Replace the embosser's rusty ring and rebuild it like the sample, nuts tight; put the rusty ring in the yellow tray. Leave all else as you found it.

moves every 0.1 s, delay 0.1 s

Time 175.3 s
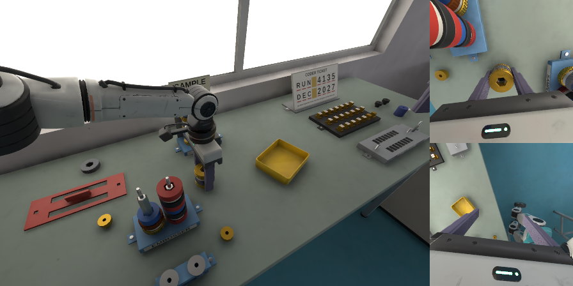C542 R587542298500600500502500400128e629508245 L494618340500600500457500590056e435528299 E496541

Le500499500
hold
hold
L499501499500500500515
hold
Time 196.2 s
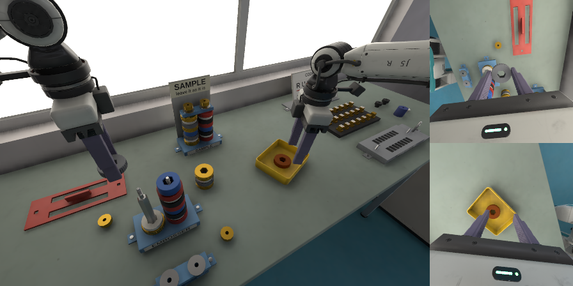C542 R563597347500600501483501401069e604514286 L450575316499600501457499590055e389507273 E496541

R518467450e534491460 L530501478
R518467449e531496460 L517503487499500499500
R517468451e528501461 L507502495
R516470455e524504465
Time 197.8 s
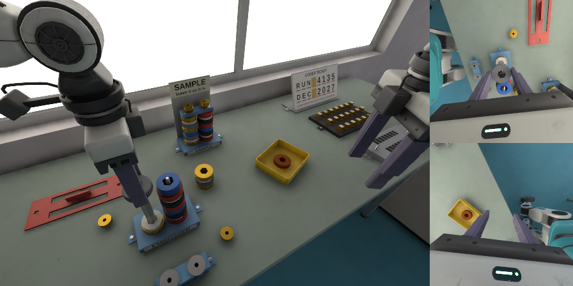C542 R575572310500600500483500401069e627512256 L463580306500600500458500591055e394505277 E496541

L500513500
L500509500
L500508500
hold
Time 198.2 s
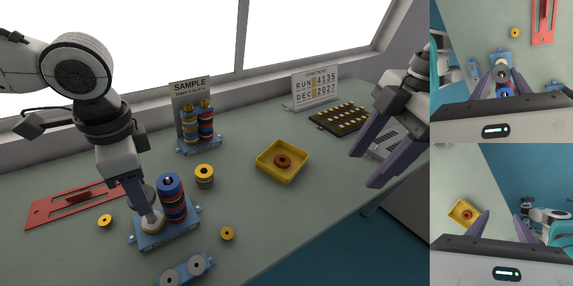C542 R575572310500600500483500401069e627512256 L463587306500600500458500591055e394509278 E496541

L500501500
hold
hold
L500507500
L500516500e502504503
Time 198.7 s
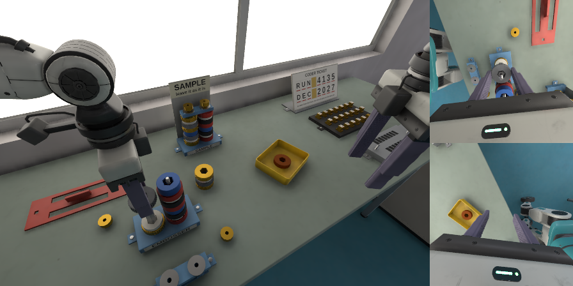C542 R575572310500600500483500401069e627512256 L463588306500600500458500591055e394509279 E496541

L500524500e503507505
L500527500e502510506
L500528500
L500527500
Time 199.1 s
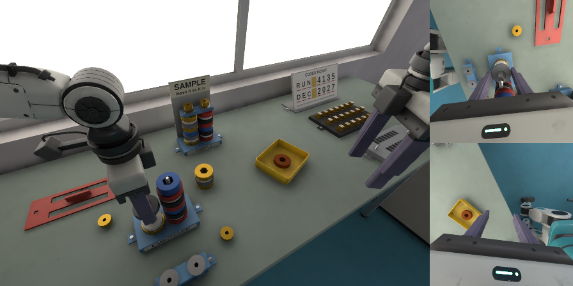C542 R575572310500600500483500401069e627512256 L463599306500600500458500591055e395513281 E496541

L500521500
L500513499
L500505499
L500501500
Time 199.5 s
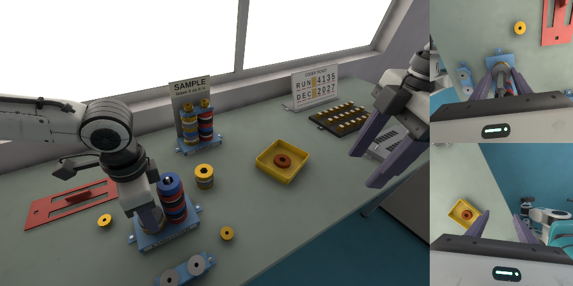C542 R575572310500600500483500401069e627512256 L463607306500600500458500591055e396517283 E496541

hold
hold
L500501500500500500516
hold
hold
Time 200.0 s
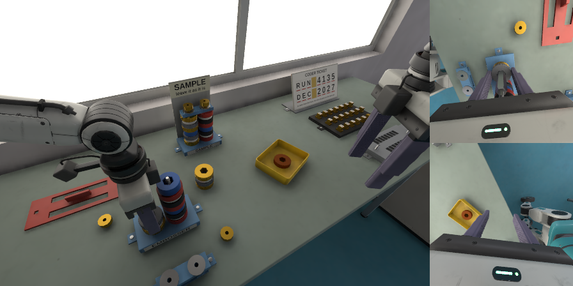C542 R575572310500600500483500401069e627512256 L463607306500600500458500591057e396517283 E496541

hold
L502496501
L505491502
L510481505
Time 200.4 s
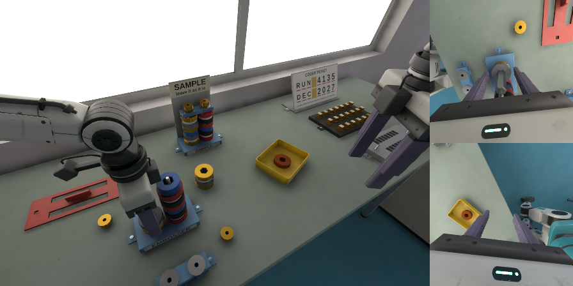C542 R575572310500600500483500401069e627512256 L464606306500600500458500591071e396517283 E496541

L517469509e514483503
L521460511500499500500
L522459511
L519465510
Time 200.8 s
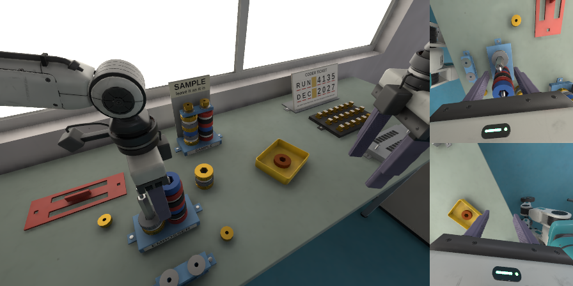C542 R575572310500600500483500401069e627512256 L472592310500600500457500590071e401510284 E496541

L513476507
L507487504
hold
hold
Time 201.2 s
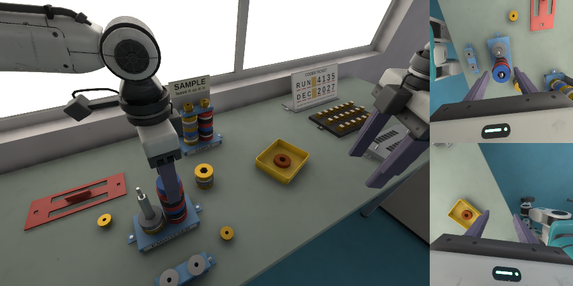C542 R575572310500600500483500401069e627512256 L477583312500600500457500590071e407506285 E496541

L500501500500500500467
hold
hold
L500500500
hold
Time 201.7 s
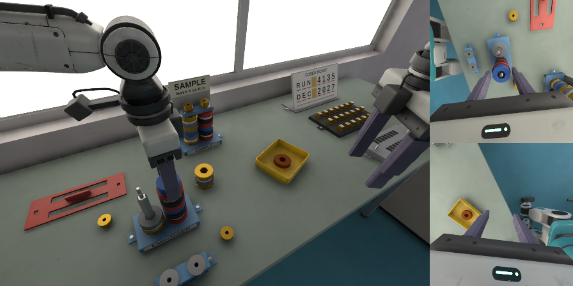C542 R575572310500600500483500401069e627512256 L477583312500600500457500590051e407506285 E496541

hold
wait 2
L500492500
L500483500e501489495
L497476498e499487493
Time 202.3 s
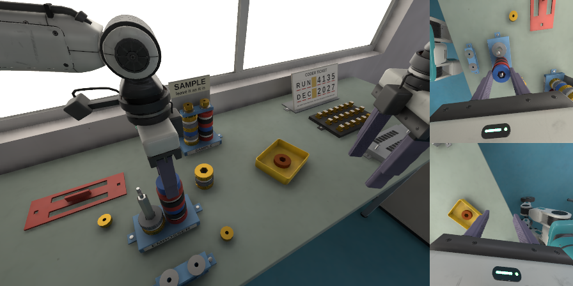C542 R575572310500600500483500401069e627512256 L477582312500600500457500590048e407506285 E496541

L493474496
L482482491
L471493486
L471502485
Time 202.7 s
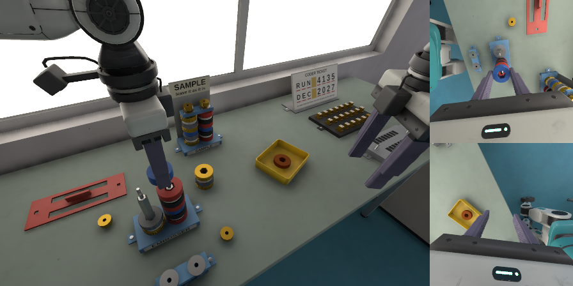C542 R575572310500600500483500401069e627512256 L473573310500600500457500590048e403502281 E496541

L479508489
L490519495e492506496
L497528499e498508503
L500526500e500508505
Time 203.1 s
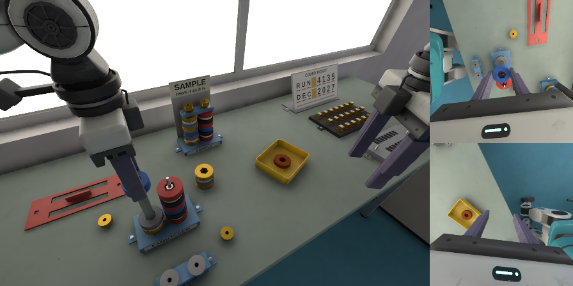C542 R575572310500600500483500401069e627512256 L463576306500600500457500590048e394505276 E496541

L500519500
L500514500
L501510500
L501506500
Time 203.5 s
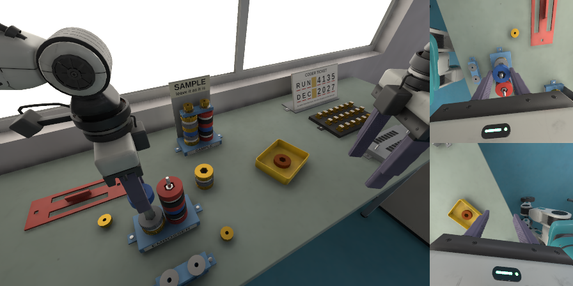C542 R575572310500600500483500401069e627512256 L463586306500600500457500590048e394508278 E496541

hold
hold
hold
L500506500
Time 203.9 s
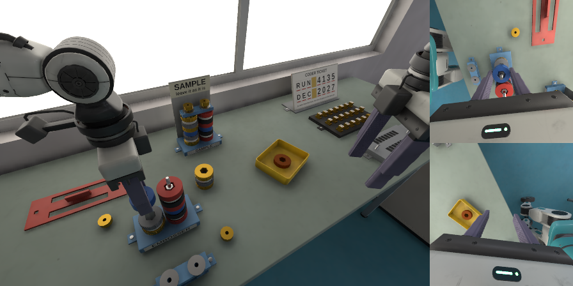C542 R575572310500600500483500401069e627512256 L464587306500600500457500590048e394509278 E496541

L500513500
L500520500
L500523500
L500524500
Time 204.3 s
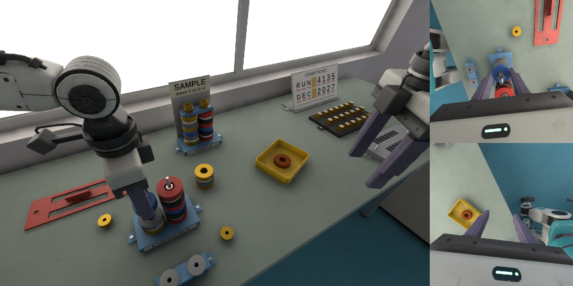C542 R575572310500600500483500401069e627512256 L463594306500600500457500590048e395511280 E496541

L500522500
L500516500
L500510500e501500501
L500505500e500499500
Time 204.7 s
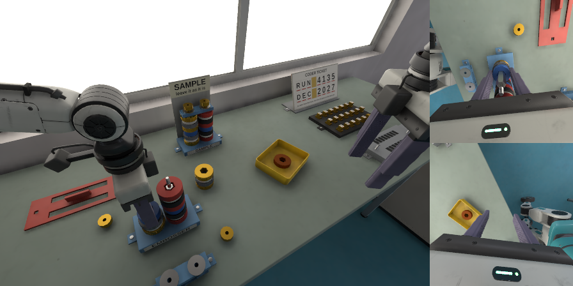C542 R575572310500600500483500401069e627512256 L464602306500600500457500590048e395515282 E496541

L500501500
hold
hold
L500501500500500500515
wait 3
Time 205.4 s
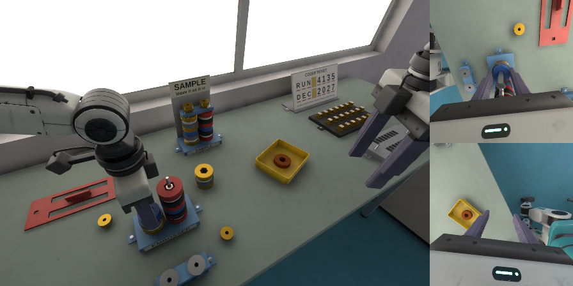C542 R575572310500600500483500401069e627512256 L463603306500600500457500590048e395515282 E496541

hold
hold
L500495500
L500488500
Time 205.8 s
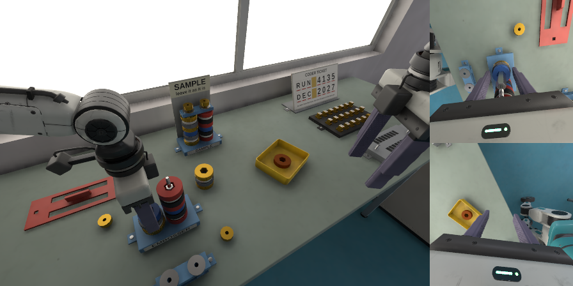C542 R575572310500600500483500401069e627512256 L463603306500600500457500590063e395515282 E496541

L500475500
L500459500
L500449500e500477489
L500446500e502476488
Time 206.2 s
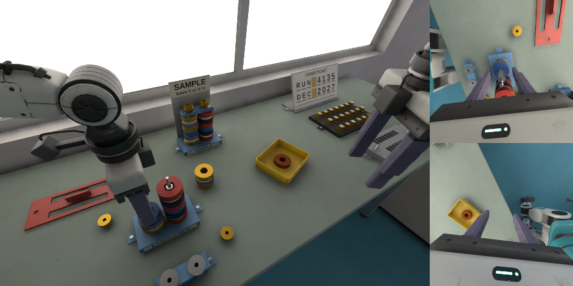C542 R575572310500600500483500401069e627512256 L463592306500600500457500590063e394511279 E496541

L504454505e507481494
L510469511
L519484522500500500509
L528497534
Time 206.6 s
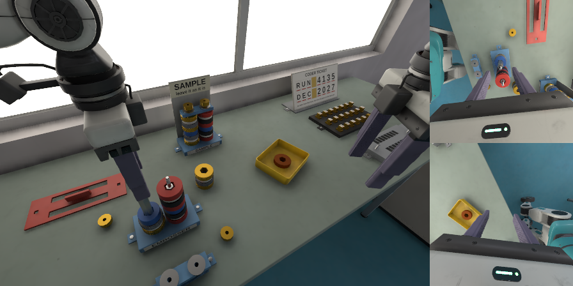C542 R575572310500600500483500401069e627512256 L465573308500600500457500590063e397503277 E496541

L535506542500500500510
L537512544e547506527
L535521541
L530534535
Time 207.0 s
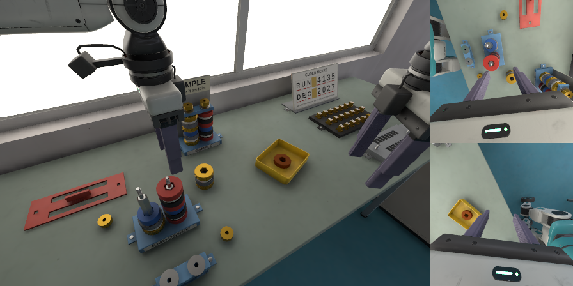C542 R575572310500600500483500401069e627512256 L480574324500600499457501590073e414504287 E496541

L524545529
L519548524
L514541519e521522511
L509529512
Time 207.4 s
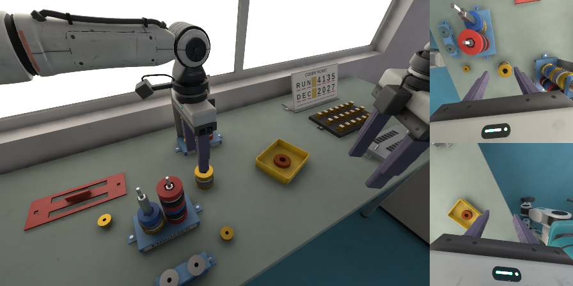C542 R575572310500600500483500401069e627512256 L491591336500600499457501590073e429515295 E496541

L505516507
hold
hold
hold
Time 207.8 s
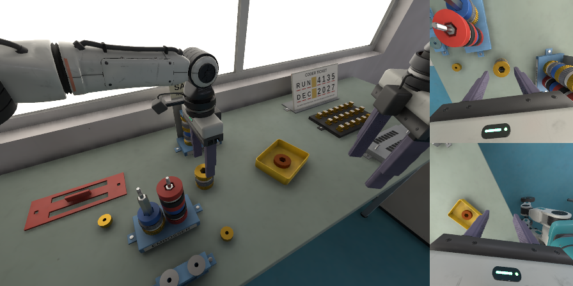C542 R575572310500600500483500401069e627512256 L494599340500600500457500590073e434519297 E496541

hold
L500501500
hold
hold
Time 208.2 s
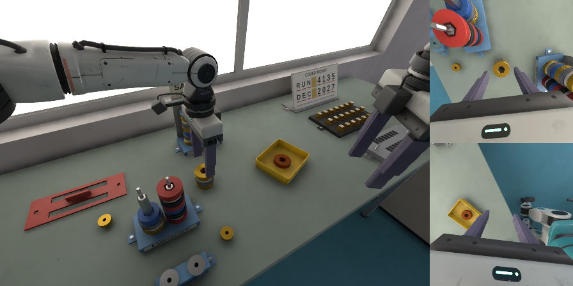C542 R575572310500600500483500401069e627512256 L494599340500600500457500590073e433519297 E496541

hold
L500505500
L500512500
L500523500
L500530500
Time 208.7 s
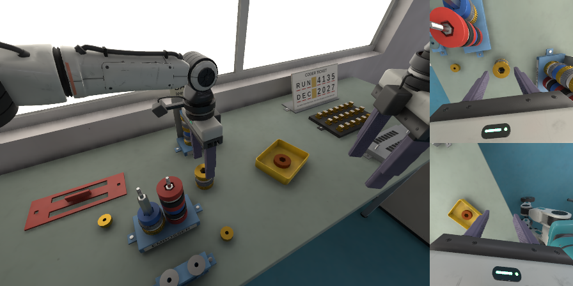C542 R575572310500600500483500401069e627512256 L494601340500600500457500590073e433521297 E496541

L500533500e505515504
L500530500
L500523500
L500515500
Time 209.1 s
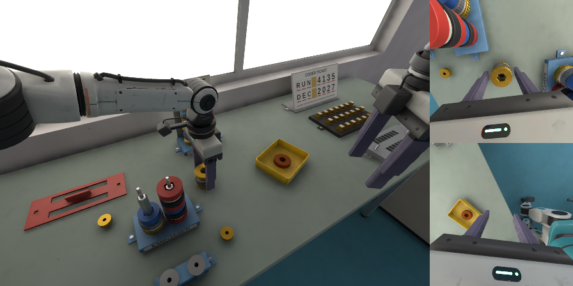C542 R575572310500600500483500401069e627512256 L494615340500600500457500590073e434527299 E496541

L500507500
hold
hold
L500499500500500500473
hold
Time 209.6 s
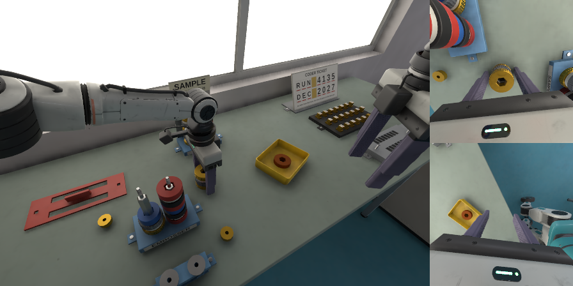C542 R575572310500600500483500401069e627512256 L494619340500600500457500590073e435530299 E496541

hold
hold
hold
hold
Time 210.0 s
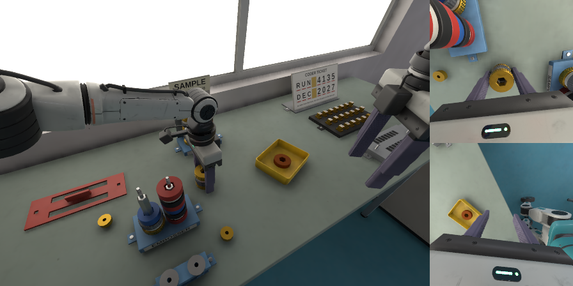C542 R575572310500600500483500401069e627512256 L494619340500600500457500590055e435529299 E496541

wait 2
L500493500
L500483500
L497465497
L493448492e488470494
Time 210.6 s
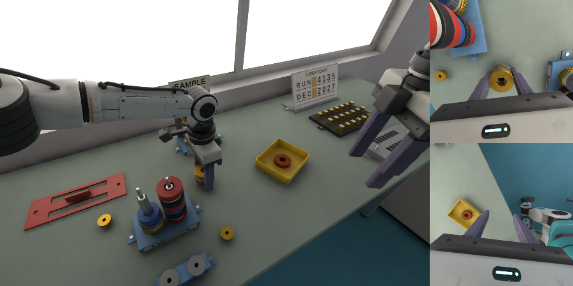C542 R575572310500600500483500401069e627512255 L494616339500600500457500590056e434528298 E496541

L490441489e485465491
L489441486e483467489
L487443484e482469487
L485444483e482471485
